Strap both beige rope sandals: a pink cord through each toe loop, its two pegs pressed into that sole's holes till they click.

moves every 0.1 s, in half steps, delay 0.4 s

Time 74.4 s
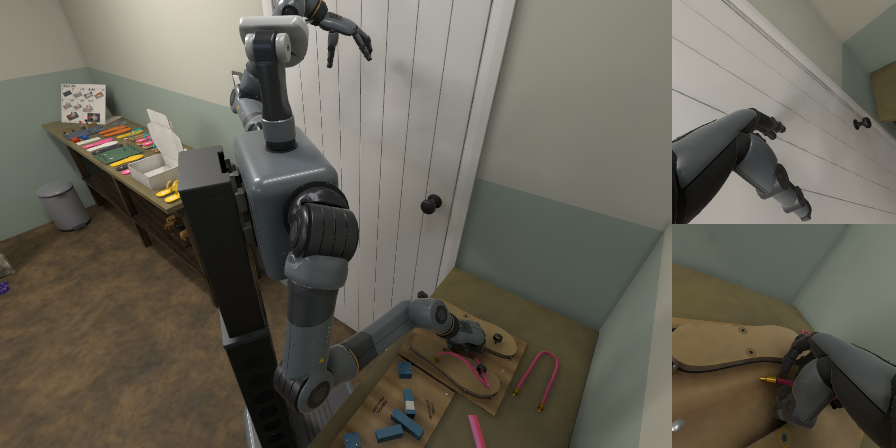C536 R585710393513599505599487503009t517529608i525564609m506544575r487541567e481655338 L510549529518594527402518503096t517513622i529394623m506393625r482393621e426578534

R500502500
R500506500
R500510500
R501512498
R500512500
R500500500
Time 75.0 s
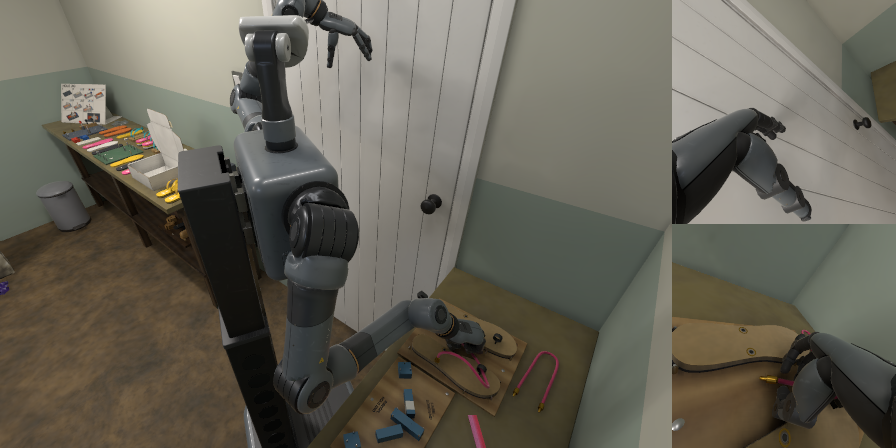C536 R585710392513599505599487503009t517529608i525564609m506544575r487541567e481655338 L510549529518594527402518503096t517513622i529394623m506393625r482393621e426578534

hold
hold
hold
hold
hold
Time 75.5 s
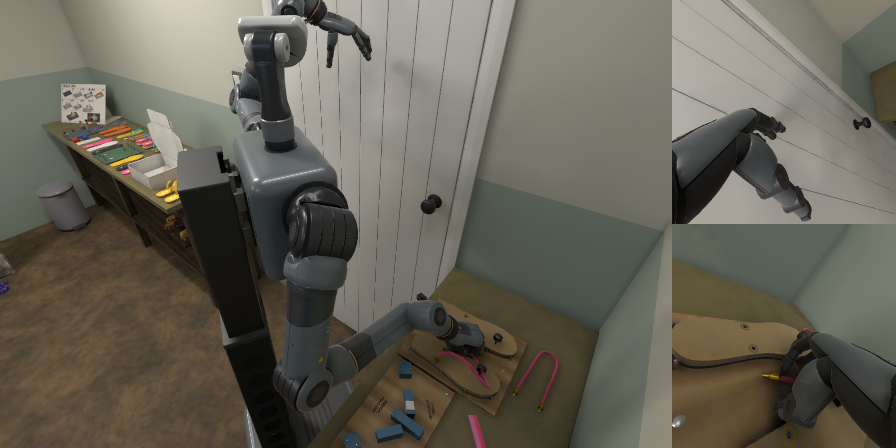C536 R585711392513599505599487503008t517529608i525563609m506544575r487541567e481655338 L510549529518594527402518503096t517513622i529394623m506393625r482393621e426578534

Rt501503500i500497500
Rt500505500i499495500
R499500502
Ri500495500
Rt500502500i499495500
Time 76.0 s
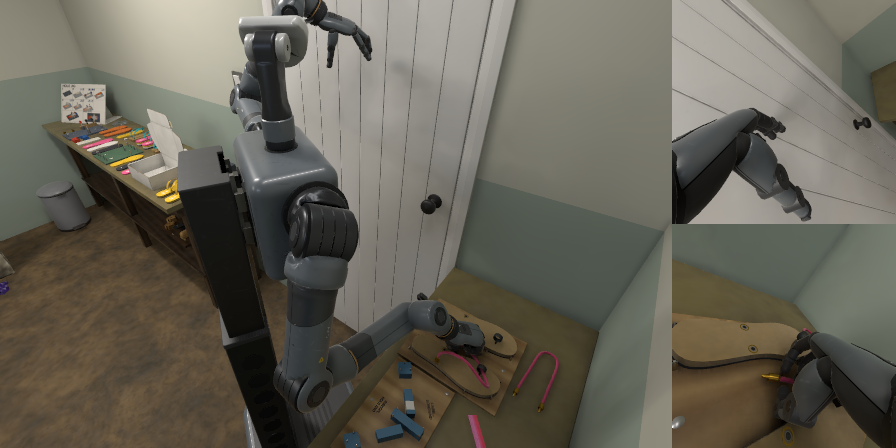C536 R585711392513599505599487503008t517530608i525563609m506544575r487541567e481655338 L510549529518594527402518503096t517513622i529394623m506393625r482393621e426578534

Rt500502500i499495500
Rt500503500i499495500
Rt500504500i499495500
Rt500505499i499494499
R500502500t501503498i500497498
